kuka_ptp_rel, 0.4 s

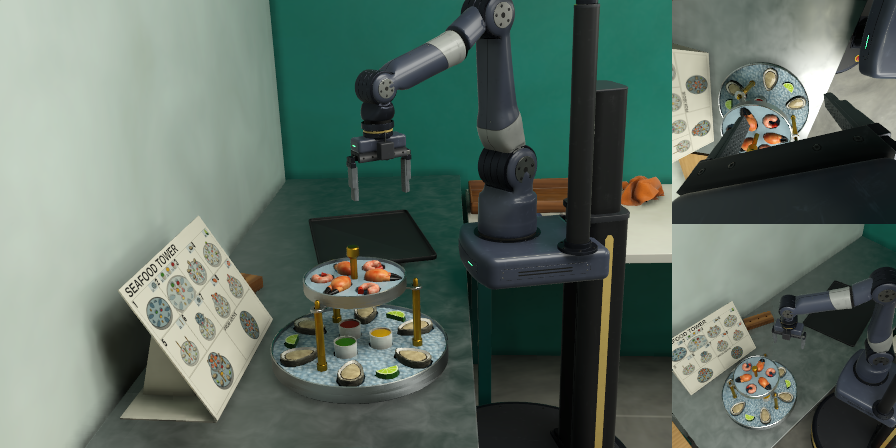R joints -28 15 91 0 74 101, 397 183 315, 1 1 -100, -95 -30 -1, 110. Torso joints 543. Base. Camera 588 1719 761, -6 -95 -32, -99 8 -7

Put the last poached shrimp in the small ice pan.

PTP_REL {A1 8.56, A2 -6.06, A3 8.73, A4 0.02, A5 -2.69, A6 -8.56}
